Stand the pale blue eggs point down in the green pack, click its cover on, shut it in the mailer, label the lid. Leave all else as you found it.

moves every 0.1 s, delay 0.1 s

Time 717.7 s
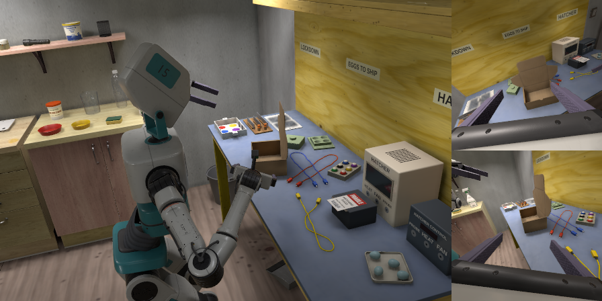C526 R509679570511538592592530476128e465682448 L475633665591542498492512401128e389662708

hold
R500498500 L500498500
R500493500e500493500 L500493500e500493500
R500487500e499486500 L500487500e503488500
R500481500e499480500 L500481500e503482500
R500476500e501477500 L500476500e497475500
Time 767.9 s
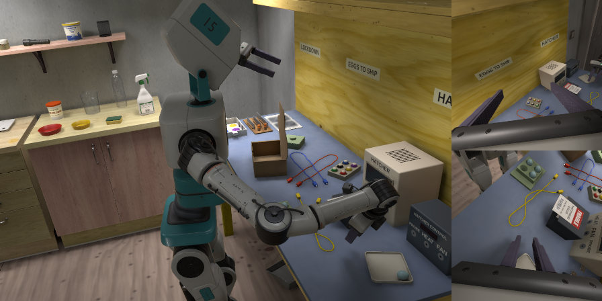C526 R580702489490590543573477564032e514646445 L541597635587542476469512406128e467626697

R517503479488487492500
R517503479488486492500
R517503479488486493500
R516503480488487494500
R516503480488487494500
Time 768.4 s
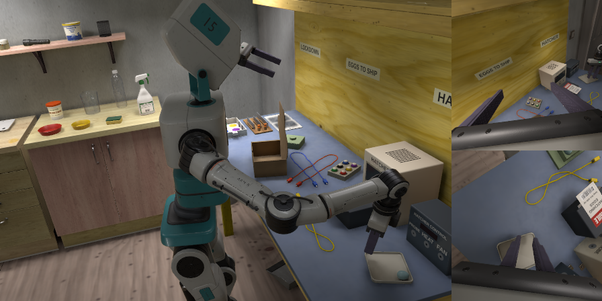C526 R589703479494597522552485584032e519642449 L541597635587542476469512406128e467626697

R515503481488486494500
R515502481487486494500
R515503481487487494500
R515503482487487495500
R514502483487487496500
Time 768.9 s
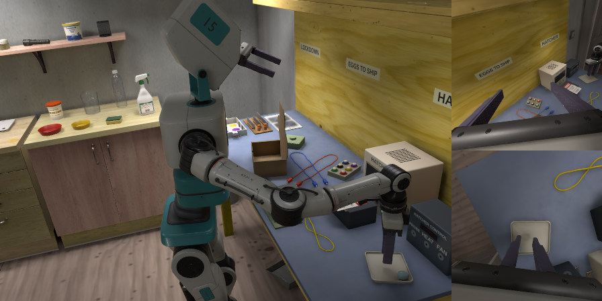C526 R597704468502600497528502596032e523640452 L541597635587542476469512406128e467626697

R513501484488488497500
R509501488491492497500
R506501493494495498500
R503501496497497499500
hold
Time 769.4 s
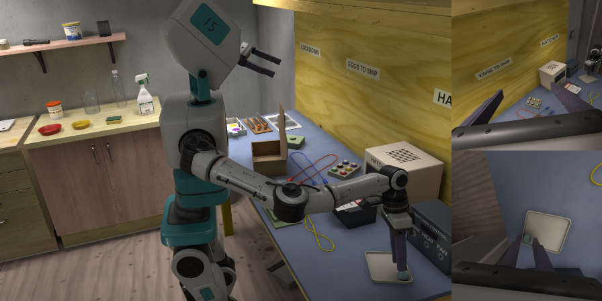C526 R603705460509597479509521597032e524639454 L541597635587542476468512406128e467626697

hold
hold
R499506500
R499512500
R500516500500501500500
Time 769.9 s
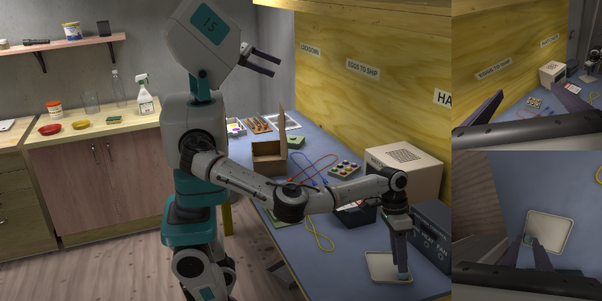C526 R603707460509597478509521597032e524639454 L541597635587542476468512406128e467626697

R501518500
R500514500
R500507500
R500502500
hold
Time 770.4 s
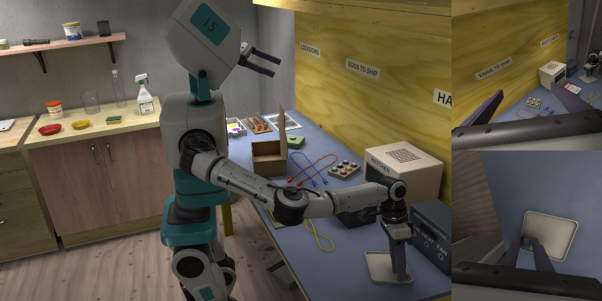C526 R603714460509597478510521597032e524642455 L541597635587542476468512406128e467626697

hold
R500500500500500500491
hold
hold
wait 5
R500495500 L504504507500501502460
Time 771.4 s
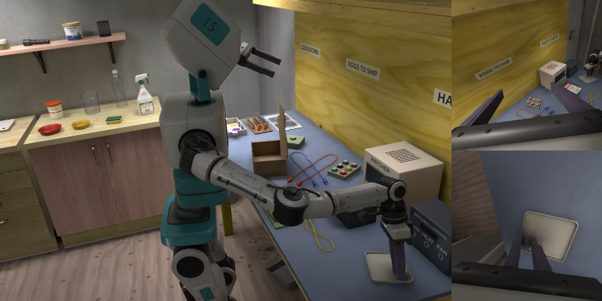C526 R603714460509597478510521597024e524642455 L541597635587542476468512406128e467626697

R499490501501501500500 L508508515500502504460
R494486506503502502500 L514515525500504506460
R488484513506504503500 L518522534501506508500
R480486522509507505500 L519529539501507510460e508527494
R473490528512509507500 L517532540501507510464e495518497
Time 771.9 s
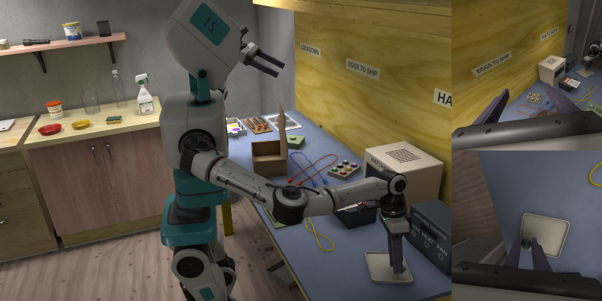C526 R599708464506599485514515598024e523640453 L548605647580551469460508409087e477640694

R470493530514510508500 L516535540502507509500e488511499
R469495531514511508500 L515537539503507509500e489507500
R469495532514511509500 L513538538503506509500e487500502
R469496533514510510500 L512539537503507509500e487495503
R469496533513510511500 L511540536504507508500e493495502
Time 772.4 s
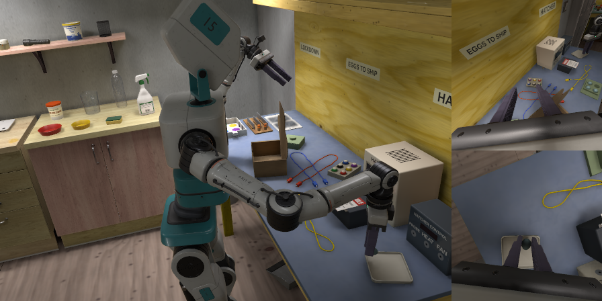C526 R583704482491599511533493594024e518642448 L557625668564566461446503416052e471643694

R469496532513510512500 L511542535505507507500e497494502
R469496532512510512500 L510544533505507507500e499493502
R469497532512510512500 L509544531505507507500e503491502
R469497532512510512500 L508545530505508506500e507495500
R469497532512509513500 L507546528505508506500e514500498
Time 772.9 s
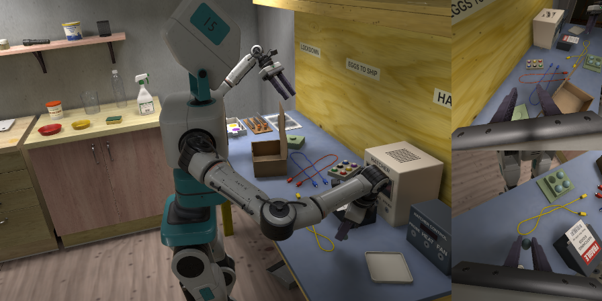C526 R568702498477591534551481584024e514646446 L562647684550576458434501425052e471640695

R470497532511509514500 L507549525506508506500
R470498532511509514500 L507550523507508506500
R469498532511508514500 L505550520507509506500
R469498532510507515500 L504551517507509505500
R469498532510507515500 L504551514507509505500
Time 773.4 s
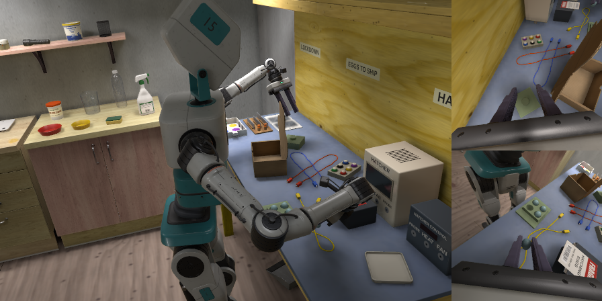C526 R551701517464574557569480569024e508652444 L566674698533585459422500437052e481642692

R469499532510507515500 L503547510506508505500
R470500531510506516500 L502535506505506503500
R470500532510506516500 L501523504504504502500
R470500531509505515500 L500511502
R473501528508504514500
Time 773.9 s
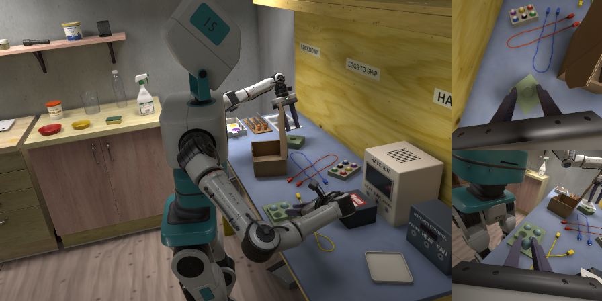C526 R533700537454546576583492556024e501663444 L567697703521590463414499449052e490646688

R480501521506503511500
R487501513504502507500
R494501506502501504500
hold
R500500500
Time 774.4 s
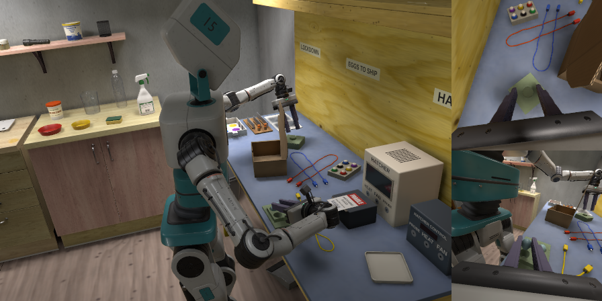C526 R525700545451532581586500552024e499667446 L567697703522591464414500449052e489646688

hold
R500501499
R500506499
R500511499
R500515500
R500517500500500500507
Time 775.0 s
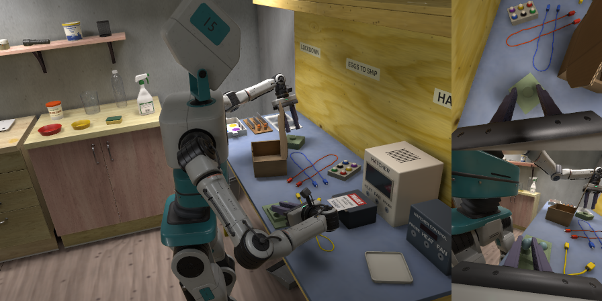C526 R525705545451532581586500552024e498668447 L567697703522591464414500448052e489646688

R500513500
R500507500
R500503500
R499501500
hold
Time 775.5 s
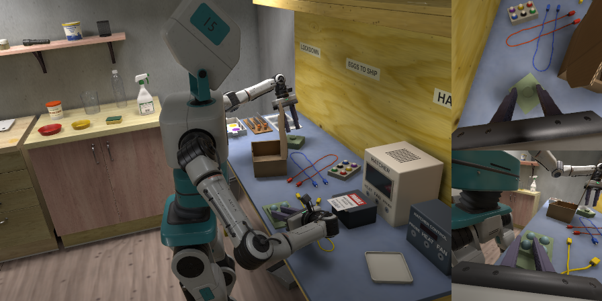C526 R525709545451532581586500552031e498670448 L567697703522591464414500448052e489646688

hold
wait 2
R501495499499500499500 L501507500
R502488499498502498508 L500514499
R508479497497504497500 L500519499
R514470493496505496500 L500521499500500500474
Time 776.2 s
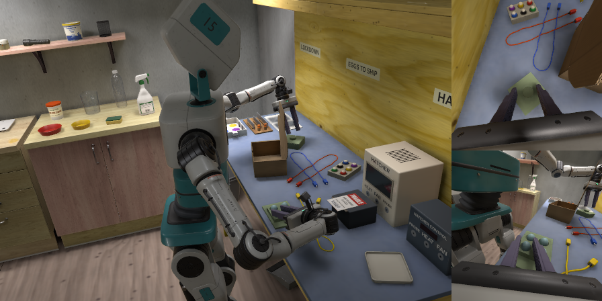C526 R525706545453534581586500551031e498668446 L567700703522591464414500448052e489647688

R525466490494508495500 L500517500
R530469488493509494500 L499510500
R520481492495506496500 L500504500
hold
R501500500
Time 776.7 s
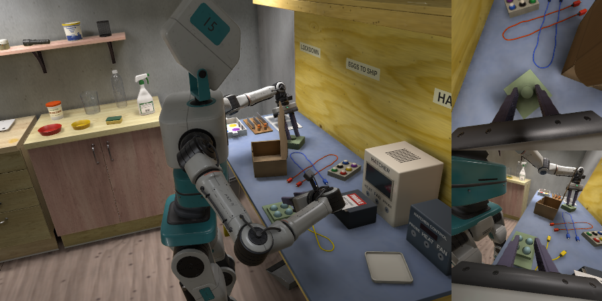C526 R536691540467547582592497539039e498658440 L567707702522591463414500448035e489649687

R500500500
hold
hold
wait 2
Le497494503
Le496488506
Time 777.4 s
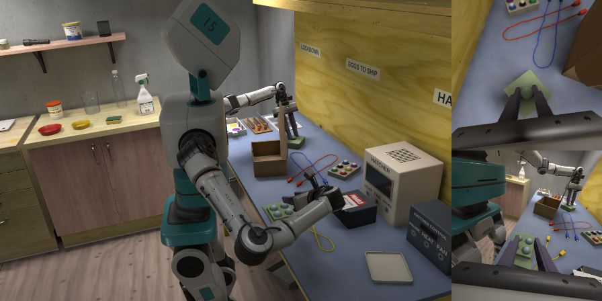C526 R536691540467546582592497539039e498658440 L567707702522591464414500448032e489649687

Le495488505
Le497488505
Le497489504
Le498490503
Le499489503
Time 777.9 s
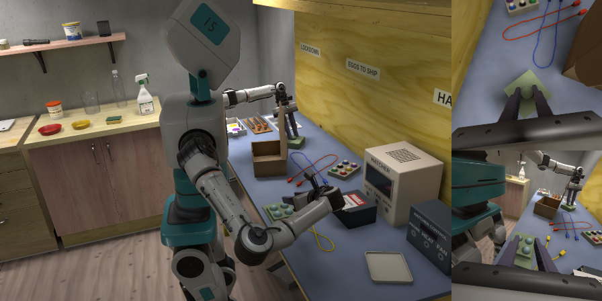C526 R536691540467546582592497539039e498658440 L567707702522591464414500448032e487643690

Le499488503
Le499490502
Le501490502
Le501488502
hold
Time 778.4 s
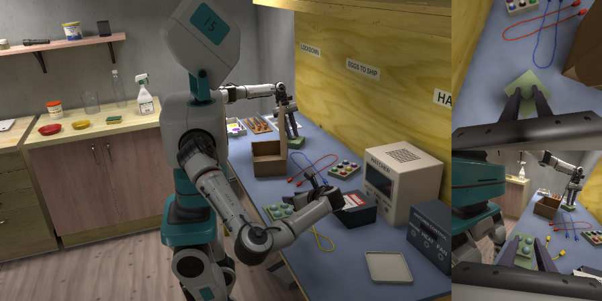C526 R536691540467546582592497539039e498658440 L567707702522591464414500448032e487636691

Le501492501
Le501489501
hold
Le500492500
hold
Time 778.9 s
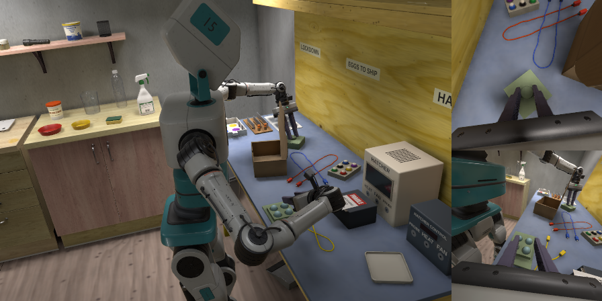C526 R536691540467546582592497539039e498658440 L567707702522591464414500448032e488631692

hold
hold
R519489494496505496500 L500495500
R539479488492511493500 L502489500500499500500
R547477485490514492500 L508481498500497501500
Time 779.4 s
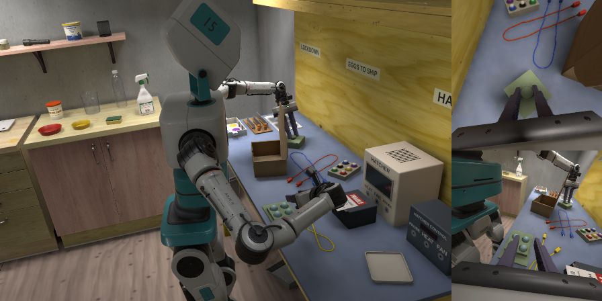C526 R542688538473551582594495534039e499657439 L567706702522591464414500448032e488630692

R548480485490514492500 L517477494500496502500
R549482485490514492500 L530477489500496502500
R549484485491514493500e512483501 L539479484500496501500
R548485484491514493500 L540479477500495502500
R547485482491515492500 L537478471500494502500
